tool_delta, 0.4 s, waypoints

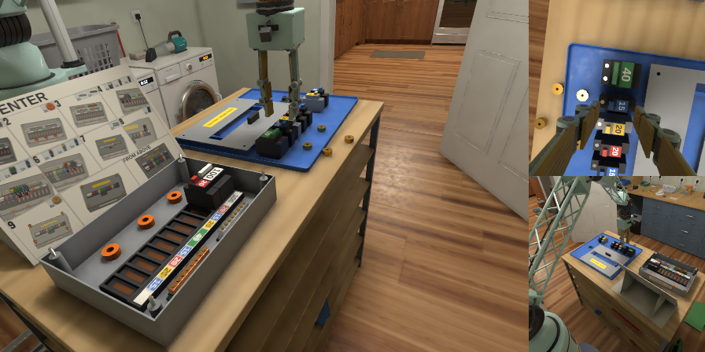R 18 317 813, 0 100 0, -88 0 47, 60. Base. Camera 1312, -5 55 83, 100 9 0

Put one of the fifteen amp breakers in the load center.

R501500534501500500500 B500500500
